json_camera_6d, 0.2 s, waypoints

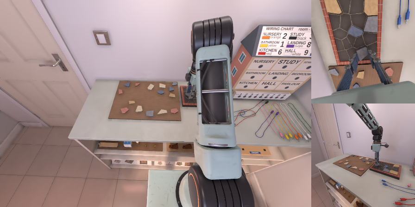R 230 -68 879, 1 63 78, 17 76 -62, 36. Base. Camera 706, 0 -62 -78
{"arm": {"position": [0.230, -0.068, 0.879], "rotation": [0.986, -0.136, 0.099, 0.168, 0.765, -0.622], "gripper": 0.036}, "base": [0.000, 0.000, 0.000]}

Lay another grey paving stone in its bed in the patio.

{"arm": {"position": [0.229, -0.059, 0.889], "rotation": [0.986, -0.134, 0.097, 0.165, 0.766, -0.621], "gripper": 0.031}, "base": [0.000, 0.000, -0.001]}
